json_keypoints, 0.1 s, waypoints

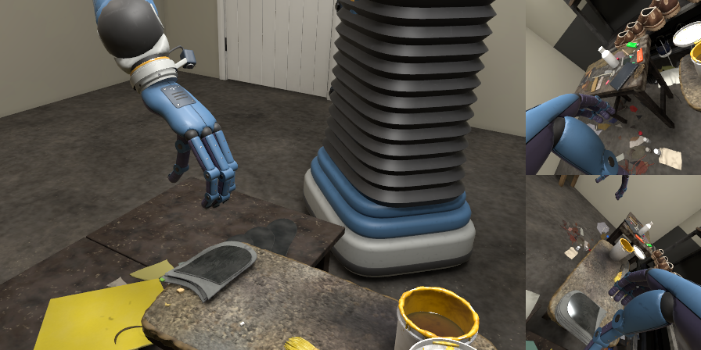R 646 -652 135, 1 0 -100, 80 60 0, 85, tips 15 -8 141, 23 91 142, 6 91 142, -10 92 138. L 854 -143 178, 0 0 -100, -100 0 0, 116, tips 15 27 139, 23 -111 142, 6 -111 142, -11 -112 137. Camera 1261 -685 458, -87 19 -45, 21 98 1
{"right": {"points": [644.8, -651.7, 254.8, 603.8, -683.4, 134.6, 687.6, -620.8, 135.1], "thumb": [14.6, -8.4, 141.5], "index": [22.6, 91.4, 142.2], "middle": [5.7, 91.1, 142.3], "ring": [-10.4, 92.2, 137.5]}, "left": {"points": [854.4, -143.7, 297.6, 786.0, -143.5, 177.7, 922.2, -143.3, 177.5], "thumb": [15.1, 26.8, 138.8], "index": [23.1, -110.9, 142.2], "middle": [6.0, -110.8, 142.1], "ring": [-10.5, -111.5, 137.5]}}

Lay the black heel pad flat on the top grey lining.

{"right": {"points": [643.4, -652.4, 257.7, 602.5, -684.6, 137.5, 686.0, -620.9, 137.9], "thumb": [14.7, -9.3, 141.1], "index": [22.6, 91.1, 142.0], "middle": [5.6, 91.3, 142.4], "ring": [-10.4, 92.3, 137.5]}, "left": {"points": [854.5, -143.8, 297.8, 786.4, -143.7, 177.8, 922.6, -143.6, 177.7]}}
